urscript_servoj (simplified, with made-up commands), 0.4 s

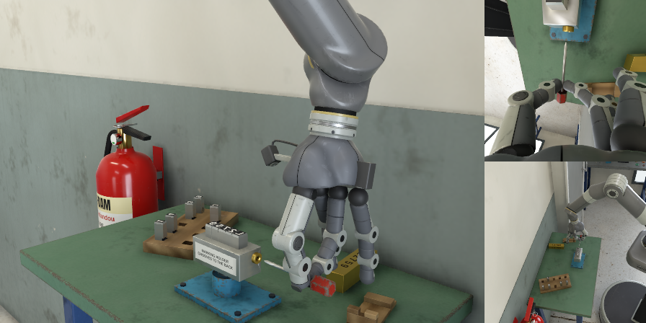R joints -25 40 -17 103 -5 59 -37, 544 82 87, -19 -9 -98, 90 39 -21, 0, tips 0 -18 175, 30 95 176, 0 6 176, -30 95 176. Torso joints 863. Camera 244 -449 377, 35 91 -23, 93 -37 0
servoj([-0.4329, 0.7068, -0.3036, 1.7978, -0.0887, 1.0245, -0.6434])
rq_move(255)
set_thumb([0.000, -0.018, 0.175])
set_index([0.030, 0.095, 0.176])
set_middle([0.000, 0.006, 0.176])
set_ring([-0.030, 0.095, 0.176])
set_torso([0.863])

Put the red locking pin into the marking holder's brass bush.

servoj([-0.4520, 0.7091, -0.2942, 1.7950, -0.0945, 1.0226, -0.6375])
set_thumb([0.000, -0.011, 0.172])
set_middle([0.000, -0.005, 0.172])
